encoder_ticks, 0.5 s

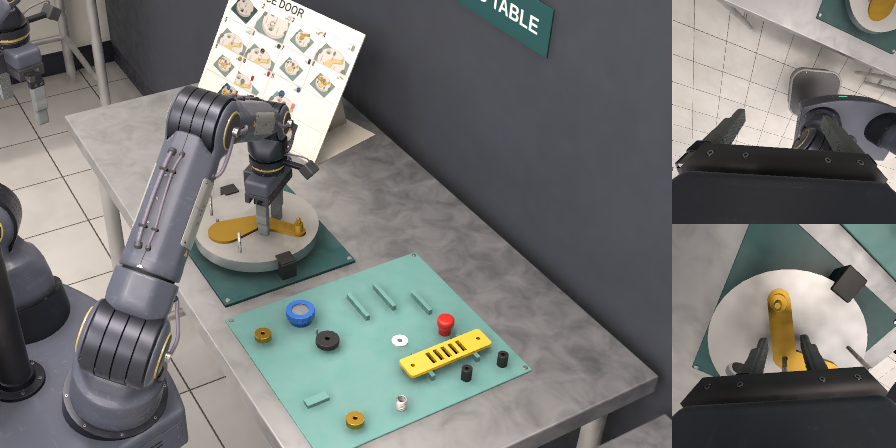R joints -35 57 -14 72 -7 61 97, 527 26 51, 0 0 -100, -91 -40 0, 46. L joints -30 -28 -13 107 -26 105 13, 219 313 309, 0 0 -100, 0 -100 0, 110. Torso joints 511. Base. Camera -436 -1137 1172, 56 57 -60, 72 -70 1
1652,2693,1893,2872,1964,2742,3147,46,1708,1733,1898,3266,1752,3245,2193,110,511,0,0,2048

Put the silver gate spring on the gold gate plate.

1673,2583,1901,2934,1935,2782,3034,30,1708,1733,1899,3266,1752,3246,2194,110,510,0,0,2048
